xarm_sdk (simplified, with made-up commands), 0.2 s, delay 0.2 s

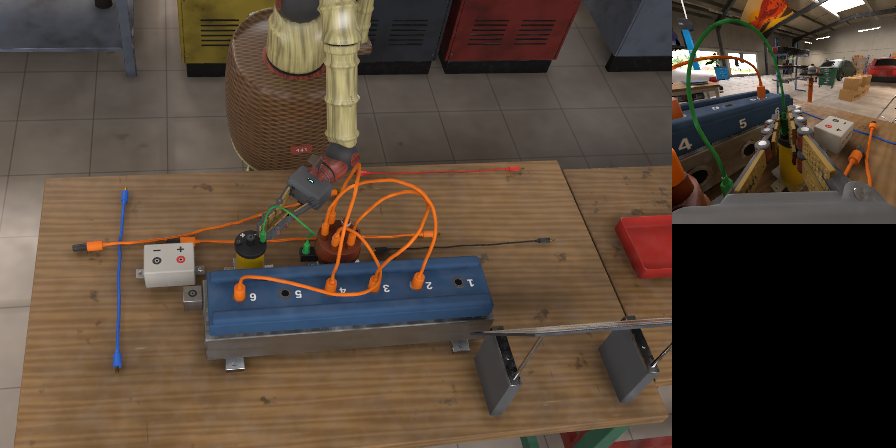R 610 -159 966, 67 -74 -5, -74 -67 3, 12. Base. Camera 1589 -351 2262, -59 21 -78, 20 97 11
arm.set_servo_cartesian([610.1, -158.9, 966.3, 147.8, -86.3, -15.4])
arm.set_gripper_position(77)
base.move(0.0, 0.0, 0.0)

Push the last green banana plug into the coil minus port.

arm.set_servo_cartesian([609.1, -157.9, 966.6, 148.1, -86.2, -15.7])
arm.set_gripper_position(174)
base.move(-0.2, 0.1, 0.0)
